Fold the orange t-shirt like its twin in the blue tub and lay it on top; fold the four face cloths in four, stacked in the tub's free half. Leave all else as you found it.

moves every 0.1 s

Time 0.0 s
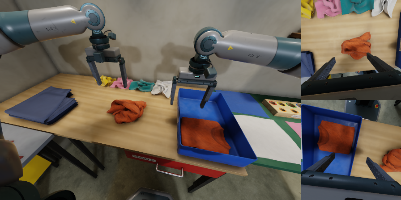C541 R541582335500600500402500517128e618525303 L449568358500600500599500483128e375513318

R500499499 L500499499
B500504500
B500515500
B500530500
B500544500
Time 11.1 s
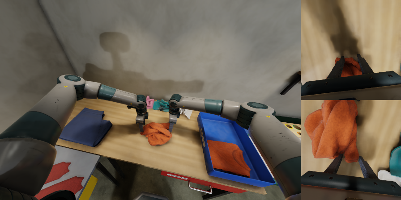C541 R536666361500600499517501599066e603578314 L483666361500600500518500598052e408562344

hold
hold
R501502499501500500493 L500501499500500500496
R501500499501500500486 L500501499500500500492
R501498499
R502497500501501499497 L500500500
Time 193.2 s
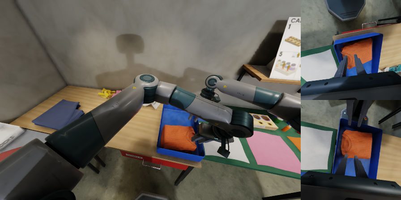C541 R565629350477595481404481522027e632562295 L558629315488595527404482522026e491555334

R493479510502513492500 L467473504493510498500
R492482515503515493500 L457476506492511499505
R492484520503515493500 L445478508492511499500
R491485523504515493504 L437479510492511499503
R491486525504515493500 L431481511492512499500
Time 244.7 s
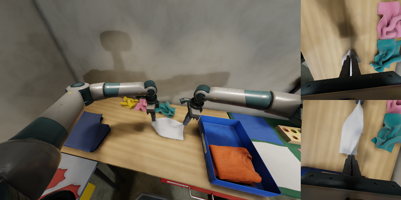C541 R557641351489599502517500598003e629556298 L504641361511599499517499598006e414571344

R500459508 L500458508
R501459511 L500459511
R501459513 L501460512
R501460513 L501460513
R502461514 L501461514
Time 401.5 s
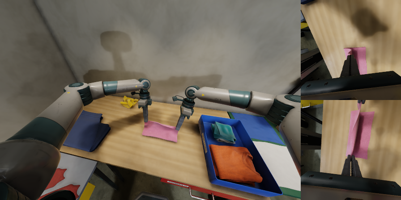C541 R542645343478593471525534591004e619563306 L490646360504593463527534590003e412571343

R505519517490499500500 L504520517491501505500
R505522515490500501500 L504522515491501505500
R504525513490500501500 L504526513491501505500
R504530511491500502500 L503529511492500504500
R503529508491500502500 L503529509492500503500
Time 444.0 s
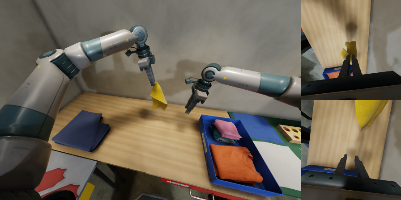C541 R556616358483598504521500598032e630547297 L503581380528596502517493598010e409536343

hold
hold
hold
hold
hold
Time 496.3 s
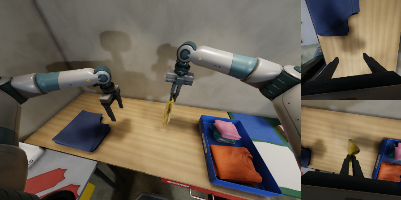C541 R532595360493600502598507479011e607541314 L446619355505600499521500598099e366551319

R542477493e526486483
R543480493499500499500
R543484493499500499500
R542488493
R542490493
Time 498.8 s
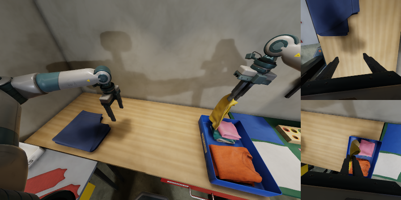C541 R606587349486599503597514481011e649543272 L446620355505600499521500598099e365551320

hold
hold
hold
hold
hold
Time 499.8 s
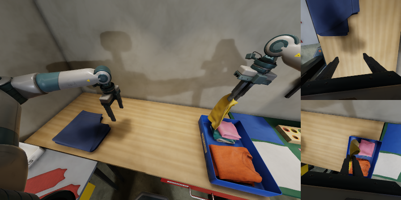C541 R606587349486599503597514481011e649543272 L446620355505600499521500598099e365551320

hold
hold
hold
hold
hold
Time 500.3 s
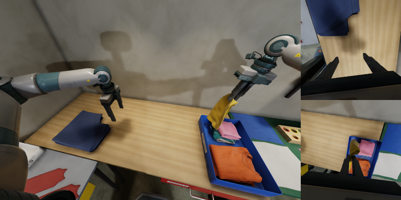C541 R606587349486599503597514481011e649543272 L446620355505600499521500598099e365551320

hold
hold
hold
hold
hold
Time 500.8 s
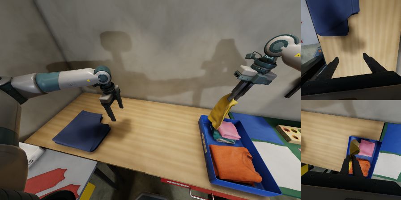C541 R606587349486599503597514481011e649543272 L446620355505600499521500598099e365551320

hold
hold
hold
hold
hold
hold
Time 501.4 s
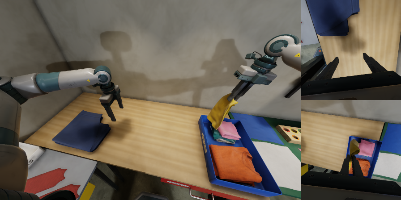C541 R606587349486599503597514481011e649543272 L446620355505600499521500598099e365551320

hold
hold
hold
hold
hold
hold
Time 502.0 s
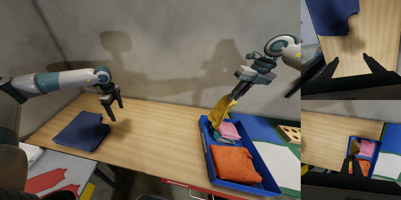C541 R606587349486599503597514481011e649543272 L446620355505600499521500598099e365551320

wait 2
R497503498500500501500
R494508497501500503500
R490516495501500504500
R488521494501500504500
R487521494501500504500
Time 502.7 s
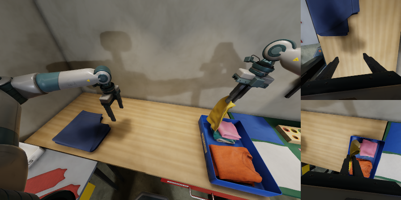C541 R603591348483599503597517481011e650545271 L446620355505600499521500598099e365551320

R489518495500500505500
R495511496501500505500
R502506496501500505500
R510502496501500505500
R517500496501500505500
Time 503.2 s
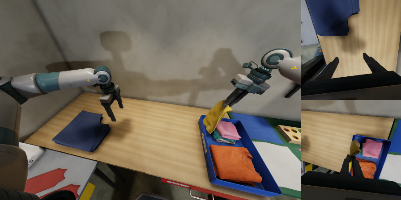C541 R602596347477597504595523481011e652549268 L446620355505600499521500598099e365551320

R523499495501500505500
R528499494501500505500
R531499494501500505500
R532499493501500505500
R531499493501500505500
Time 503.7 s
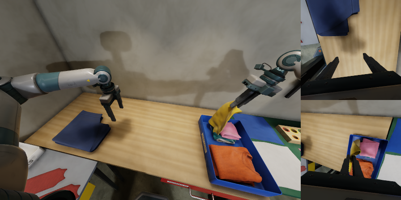C541 R613597345470595505594530482011e655551261 L446620355505600499521500598099e365552320

R530500493501500504500
R527502494501500504500
R526506495
R524511495500500502500
R524515495500500502500
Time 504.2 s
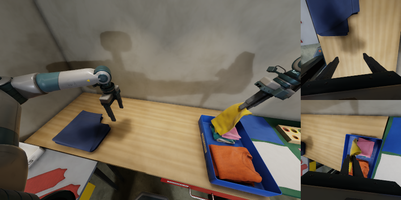C541 R624598343465594506592535482012e657552256 L446620355505600499521500598099e365552320

R523518495
R523520495
R522520495
R521520495500500499500
R520520496500500498500
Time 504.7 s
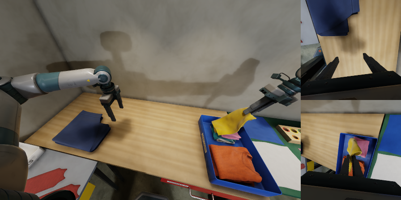C541 R633606341464593506591537482012e658555252 L446620355505600499521500598099e365552320

R519520496500501497500
R519521496500500496500
R519520495500500496500
R520521495499500494500
R521522495499500492500e500500500
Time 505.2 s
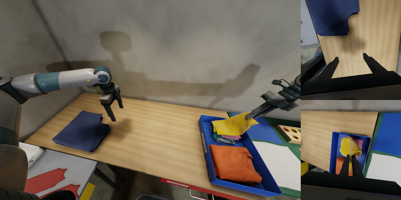C541 R641615340468595506593532482011e659557251 L446620355505600499521500598099e365552320

R520520496499500490500e499501503
R518516496499500489500e500499503
R511510497 Le501497501
hold
R502500499
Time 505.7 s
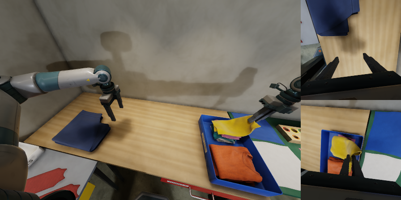C541 R647621339479598504596521481011e659556250 L446619355505600499521500598099e365550320

hold
hold
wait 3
R498498499
hold
R498499499
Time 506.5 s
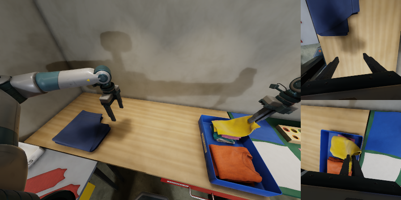C541 R648621339479598504596521481011e659556250 L446619355505600499521500598099e365550320

R498499499
hold
hold
hold
R496499500499500494500
R492499502498500488500
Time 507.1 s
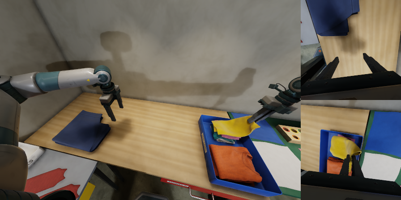C541 R647622339482598504596519481011e659556251 L446619355505600499521500598099e365550320

R484499505497499483500
R477498507497499482500
R473498508497499481500
R473499508497499482500
R475500508497499483500
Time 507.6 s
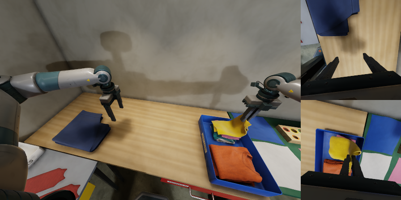C541 R638622342507600499598493482011e656555259 L446619355505600499521500598099e365550320

R478501507497499485500
R480503506498499487500
R481505506498499488500
R482508505498499488500
R483509505498499488500
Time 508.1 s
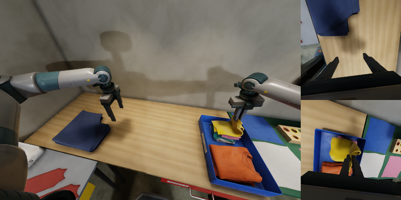C541 R631624345524597496596475484011e651555269 L446619355505600499521500598099e365550320

R483511505498499487500
R484511505498499487500
R483513505499499487500
R483516505499499486500
R482519505499499486500
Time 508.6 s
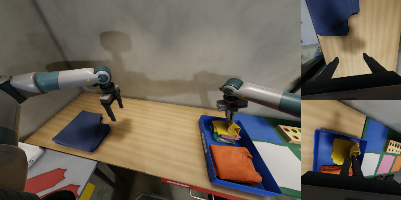C541 R624629347542591494590458486011e645557280 L446619355505600499521500598099e365550320

R483521504498499485500e474510533
R486518503498499485500e473503533
R490514502498499486500e473495532
R494507501499499490500e481493522
hold
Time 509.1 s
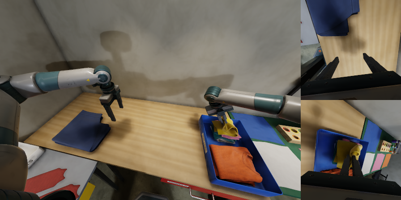C541 R620636349558581492580442488011e636558292 L446619355505600499521500598099e366550319

hold
hold
hold
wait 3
R501500499
hold
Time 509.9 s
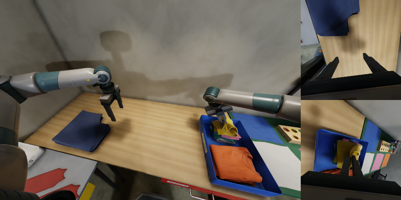C541 R620636349558581492580441489011e635557293 L446619355505600499521500598099e365550320

hold
hold
hold
R499499499500500501510
R498500499500500502515
R497500499500500503500
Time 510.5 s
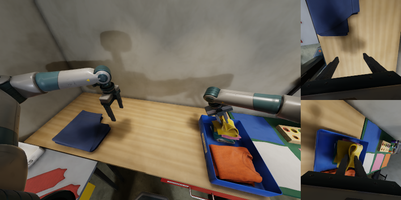C541 R620636349558581492581442489026e635557293 L446619355505600499521500598099e365550320

R496501499500500503500
R493501500501500506500
R489501501501500508500
R486500502502500510500
R484500502502500511500
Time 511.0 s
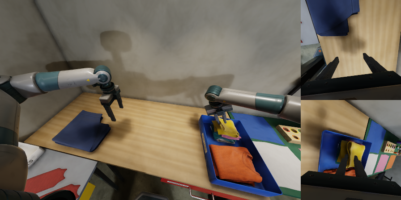C541 R617637349551586493585449488026e636558291 L446619355505600499521500598099e365550320

R482501502502500512500
R480501502502500513500
R480501502502500514500
R480500502502500514503
R482497502502500513500
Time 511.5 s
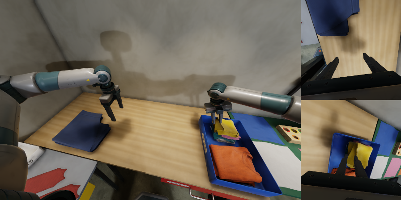C541 R609637351535594495593465487029e638558289 L446619355505600499521500598099e365550320

R483493501501500511500
R486488501501500510500
R488483500501500510505
R493478499502500509500
R497474498501500509503
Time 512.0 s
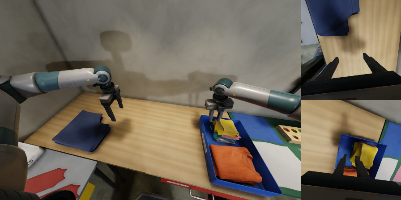C541 R604633351521598497597478487034e641557286 L446619355505600499521500598099e365550319

R501470496501500509500
R504469496501500509503
R504472496501500508500
R503478496501500508500
R502486498
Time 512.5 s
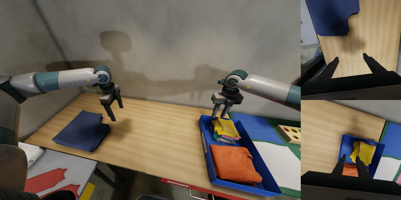C541 R604622350510600499599490486040e645554280 L446619355505600499521500598099e365550320

hold
R500497499
hold
hold
R504501497500500500506
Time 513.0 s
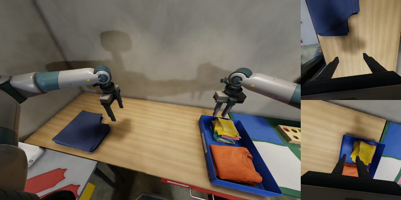C541 R605621350507600499599493486040e646553279 L446619355505600499521500598099e365550320

R509504494500500500511
R516509491
R522513488500500499505e509502486
R526517486
R528519485500500499505
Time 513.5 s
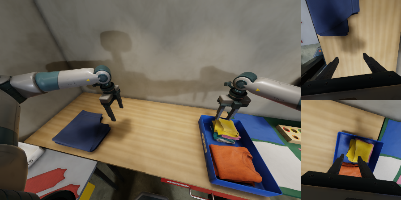C541 R612625347508600499599492486061e649554274 L446619355505600499521500598099e365550320

R526521486
R521522488
R514525491
R509527494
R505530496
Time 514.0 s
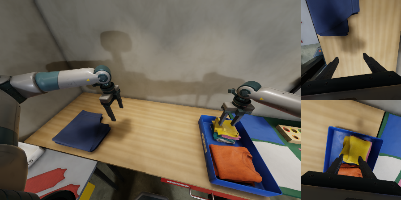C541 R619635343508600499599492486061e652558268 L446619355505600499521500598099e365550320

R503532496
R501528497
R501522498
R500513499
hold
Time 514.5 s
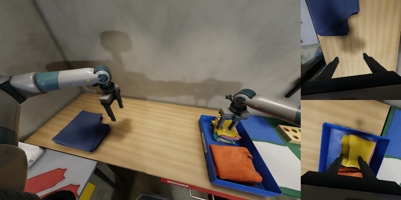C541 R620645342508600499599492486061e652562268 L446619355505600499521500598099e365550320

hold
hold
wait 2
R499499499500500500490
R498499499500500500490
R497499499500500500490
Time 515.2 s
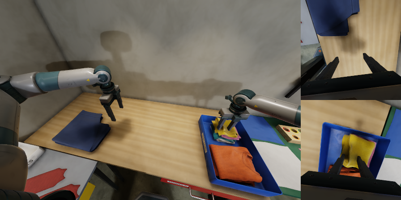C541 R619645342508600499599492486051e652563268 L446619355505600499521500598099e365550320

R496499500500500500490
R496499500500500500490
R496499500500500500493
hold
hold
